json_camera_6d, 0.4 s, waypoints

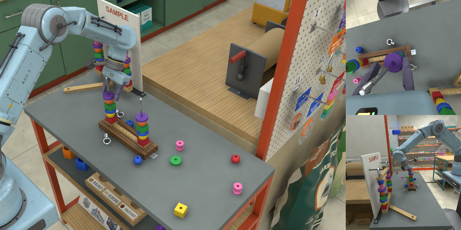R -241 -88 1329, -35 90 28, -74 -44 50, 54. Camera 963, 2 -76 -65
{"arm": {"position": [-0.241, -0.088, 1.329], "rotation": [-0.576, 0.033, -0.817, -0.741, -0.443, 0.504], "gripper": 0.054}}

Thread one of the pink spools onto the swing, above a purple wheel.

{"arm": {"position": [-0.229, -0.129, 1.310], "rotation": [-0.577, 0.034, -0.816, -0.740, -0.444, 0.505], "gripper": 0.040}}
